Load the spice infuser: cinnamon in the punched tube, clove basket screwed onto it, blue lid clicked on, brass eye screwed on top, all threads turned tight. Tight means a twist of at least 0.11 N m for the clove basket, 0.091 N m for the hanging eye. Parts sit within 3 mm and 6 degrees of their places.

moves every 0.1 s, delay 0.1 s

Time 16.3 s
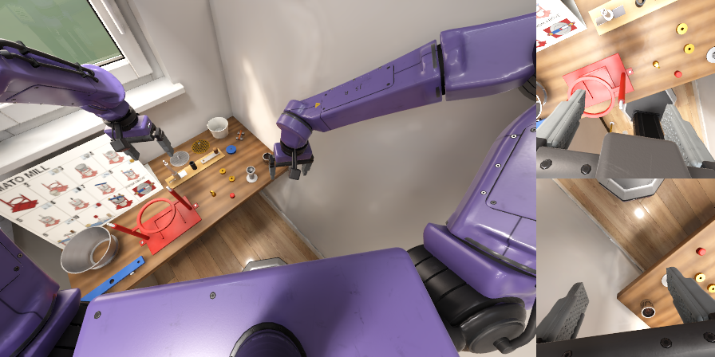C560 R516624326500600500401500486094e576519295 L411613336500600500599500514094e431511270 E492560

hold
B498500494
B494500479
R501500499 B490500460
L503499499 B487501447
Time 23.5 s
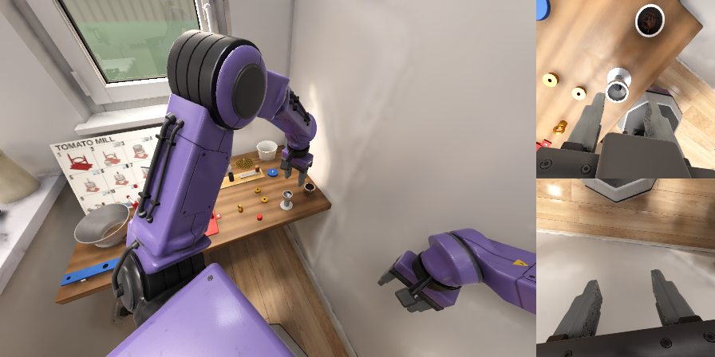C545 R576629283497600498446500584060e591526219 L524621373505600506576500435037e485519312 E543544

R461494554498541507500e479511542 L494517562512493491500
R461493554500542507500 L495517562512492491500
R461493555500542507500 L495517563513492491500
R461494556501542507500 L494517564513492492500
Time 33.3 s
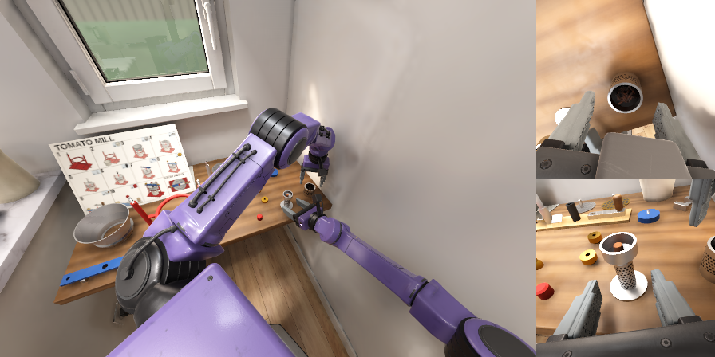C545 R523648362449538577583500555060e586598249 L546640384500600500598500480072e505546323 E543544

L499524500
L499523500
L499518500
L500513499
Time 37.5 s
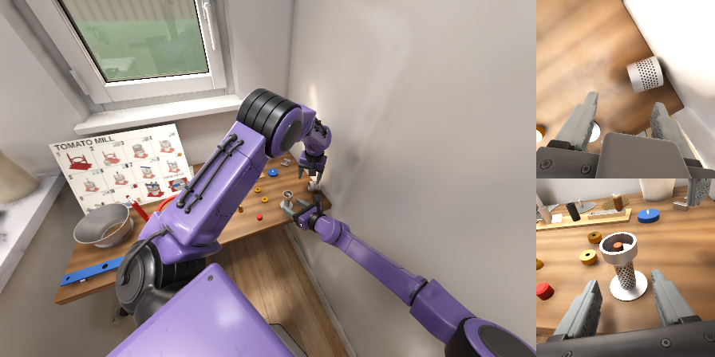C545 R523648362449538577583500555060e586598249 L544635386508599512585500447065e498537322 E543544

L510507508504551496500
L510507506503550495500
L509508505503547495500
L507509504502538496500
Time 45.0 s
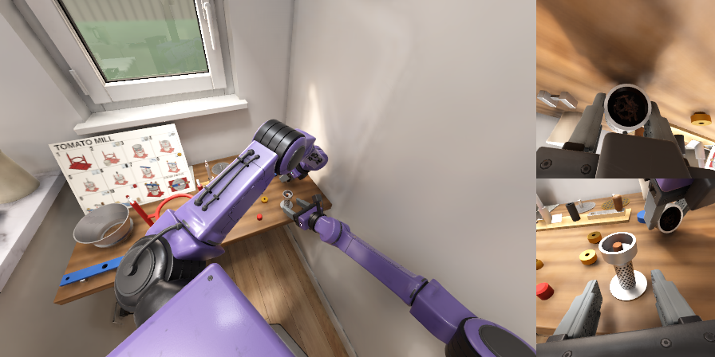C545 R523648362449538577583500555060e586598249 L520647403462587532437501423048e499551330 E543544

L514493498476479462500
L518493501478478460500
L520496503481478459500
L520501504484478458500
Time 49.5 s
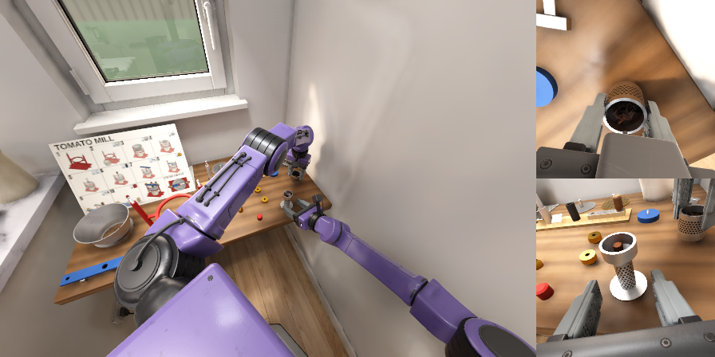C545 R523648362449538577583500555060e586598248 L533647404500600500590500456047e498561334 E543544

L498467494500460500500
L496466489500454500500
L494468483499451500500
L492473477499449500500
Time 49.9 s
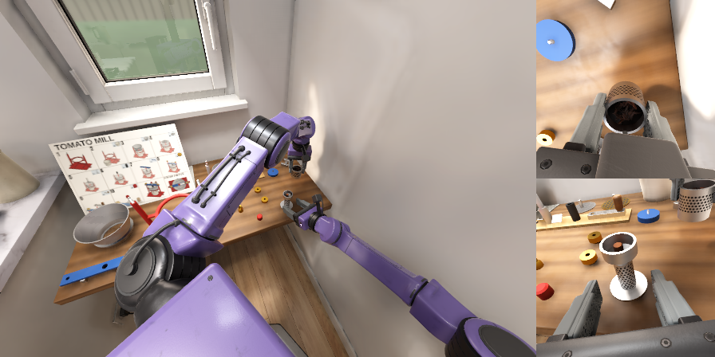C545 R523648362449538577583500555060e586598248 L532635400500600500599500512047e498551330 E543544

L490479471499449500500e510464471
L488485467500448500500
L487488465500448500500
L487491464500448500500
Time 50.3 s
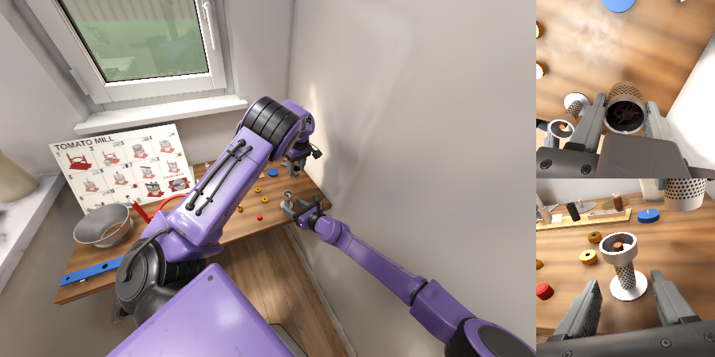C545 R523648362449538577583500555060e586599248 L528630391500600500579499562047e502538320 E543544

L487492464500449500500
L487493464499449501500
R499500501 L487493465499449501500e503479470
R495500508 L488494465499450500500e495478475
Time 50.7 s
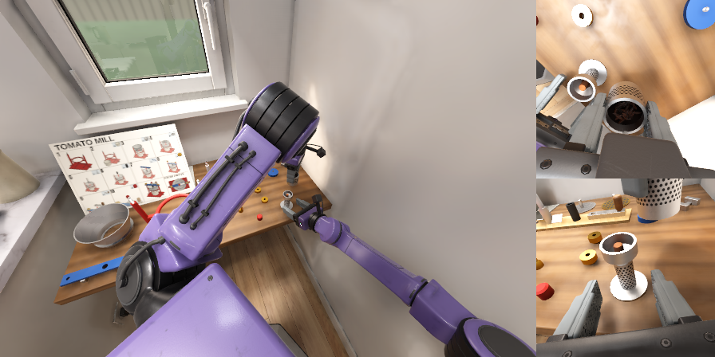C545 R523648362449538577583500555060e585599249 L524628379500600500529500596047e505531308 E543544

R490500517 L489496466500452500500e488476480
R487501520 L490501471500458500500e486480487
R487500518 L492505478499465500500e491488492
R492500512 L496505487499478500500e496495496
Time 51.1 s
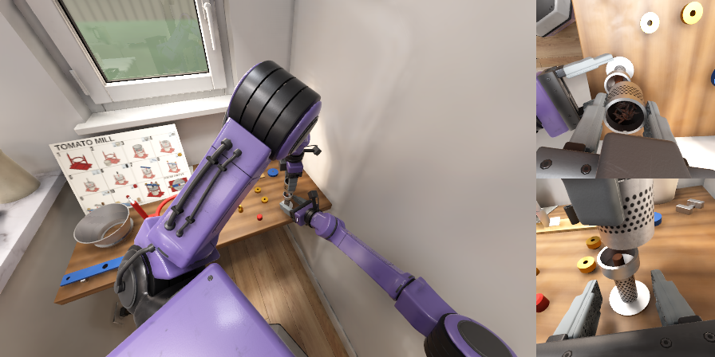C545 R520648368448538577583500556060e578602251 L521628368500600500477500597047e501524303 E543544

R497500506 L499503494e499499498
hold
hold
L499500500500500500500
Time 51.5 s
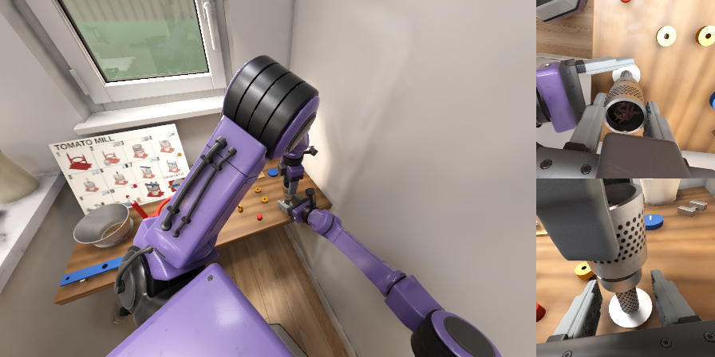C545 R518648369449538577583500555060e576603252 L520628367500600500468500595047e501523302 E543544

hold
hold
R500500500500500500460 L500505500
R500499500501500500460 L499511499
R499499500500500500472 L499513499
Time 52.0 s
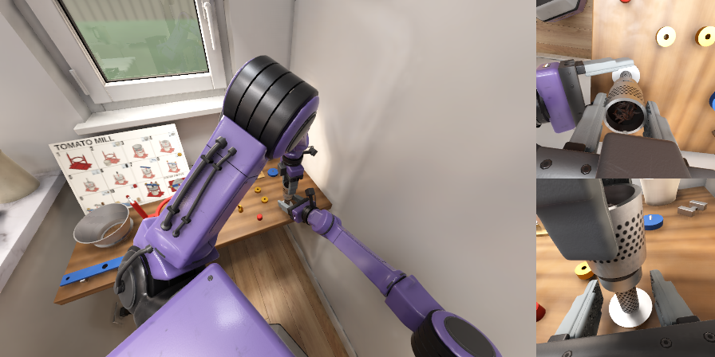C545 R519648369449538577583500555027e576603252 L520629367500600500468500595047e501524303 E543544

L499512500500502500500
R500500500500500500500 L500507501500513500500
R500500500500500500491 L500503500500527500500
L500502500501544500500
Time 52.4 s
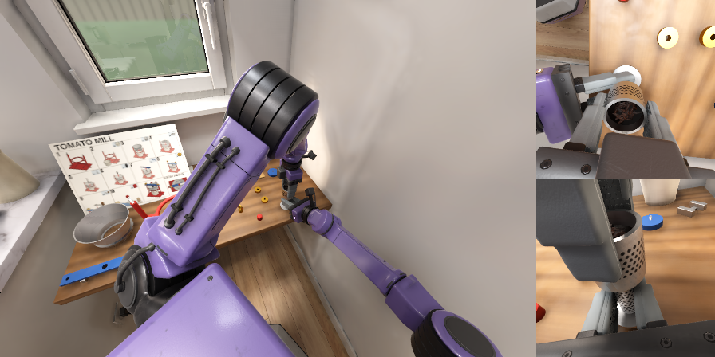C545 R519648369449538577583500555022e576603252 L520632367500600500476500597047e500525305 E543544

L500502500500557500500
L500502500500564500500
R500500500500500500500 L500502500500567500500
L501502500500567499500
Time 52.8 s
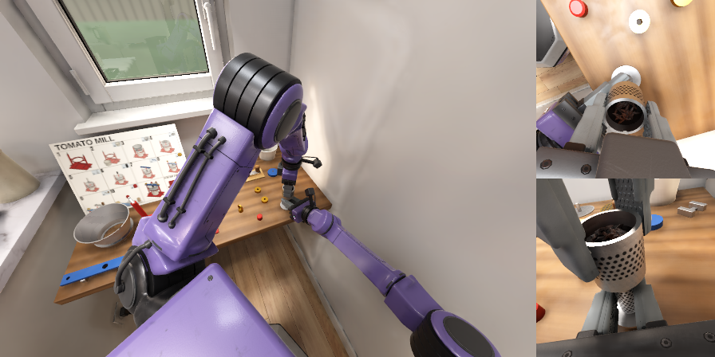C545 R519648369449538577583500555022e576603252 L520632367499600500539500592047e494522309 E543544

L501502500500568499500
L501502500499568500500
L501502500500568500500
L501502500500568500500
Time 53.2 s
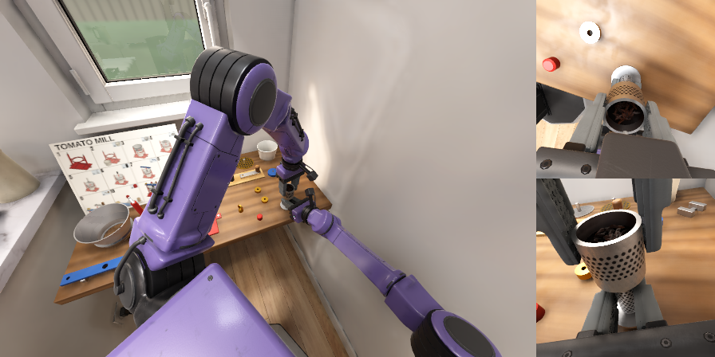C545 R519648369449538577583500555022e576603252 L520633367499600500593501537047e486521315 E543544

L500502499499568499500
L500502499499568499500
L500502499499568500500
L500502499499568500500e469509522
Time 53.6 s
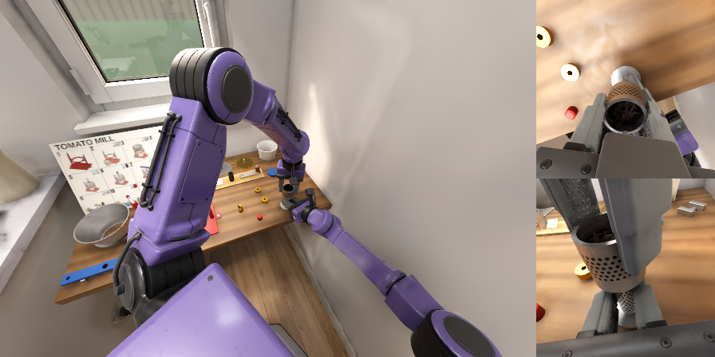C545 R519648369449538577583500555022e576603252 L520633367500600501591501459047e477522321 E543544

L500502499499567500500
L500502499499567500500
L500502499499567500500
L500502499499568500500
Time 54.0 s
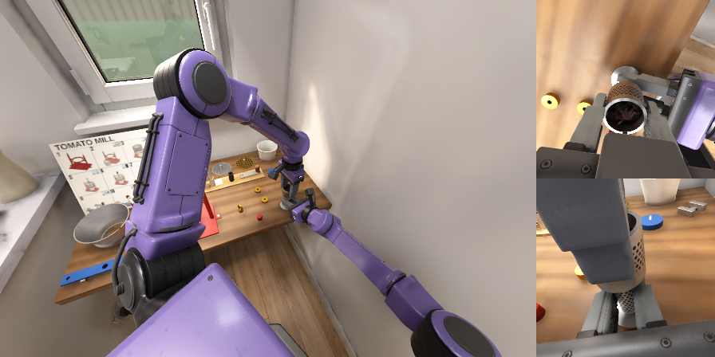C545 R519648369449538577583500555022e576603252 L520633367500600501535501406047e467526327 E543544

L500502500499568500500e470520520
L500502500499568500500
L499502500499568500500
L499502500499568500500
